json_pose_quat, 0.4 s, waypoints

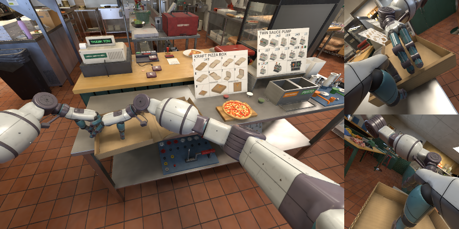R 695 206 54, -2 45 -89, -4 89 45, 119, tips 21 -13 152, 30 129 154, 6 130 155. L 766 279 31, 3 -13 -99, -16 98 -14, 3, tips 21 -45 152, 25 -68 154, 6 -68 154. Base. Head -11 42. Camera 184 -17 612, 72 -15 -67, -20 -98 0
{"right": {"position": [0.695, 0.206, 0.054], "rotation": [0.007, 0.022, -0.973, -0.229], "gripper": 0.119, "thumb": [0.021, -0.013, 0.152], "index": [0.030, 0.129, 0.154], "middle": [0.006, 0.130, 0.155]}, "left": {"position": [0.766, 0.279, 0.031], "rotation": [0.008, -0.083, 0.994, -0.068], "gripper": 0.003, "thumb": [0.021, -0.045, 0.152], "index": [0.025, -0.068, 0.154], "middle": [0.006, -0.068, 0.154]}, "base": [0.000, 0.000, 0.000], "head": [-0.200, 0.740]}

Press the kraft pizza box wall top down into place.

{"right": {"position": [0.694, 0.210, 0.042], "rotation": [0.009, 0.023, -0.967, -0.254], "gripper": 0.106, "thumb": [0.022, -0.008, 0.154], "index": [0.030, 0.130, 0.154], "middle": [0.006, 0.131, 0.155]}, "left": {"position": [0.768, 0.279, 0.032], "rotation": [0.006, -0.084, 0.994, -0.069], "gripper": 0.000, "thumb": [0.024, -0.075, 0.140], "index": [0.029, -0.045, 0.144], "middle": [0.007, -0.058, 0.148]}}
